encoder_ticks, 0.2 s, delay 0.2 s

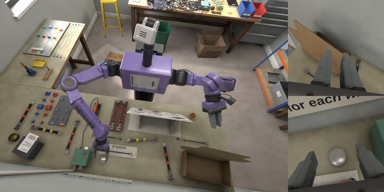R joints 109 46 54 104 37 54 65, 631 -210 72, 67 1 -74, 1 -100 0, 72. L joints 150 82 82 127 30 131 11, 423 385 439, 72 34 -60, 42 -91 0, 20. Torso joints 745. Base. Camera 661 28 1057, -48 -2 -88, -14 99 6
3286,2569,2658,3235,2471,2668,2786,72,3751,2985,2977,3497,2386,3539,2174,20,745,0,0,2048

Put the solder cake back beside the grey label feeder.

3271,2565,2657,3227,2458,2654,2797,72,3751,2985,2977,3497,2386,3539,2174,20,745,0,0,2048
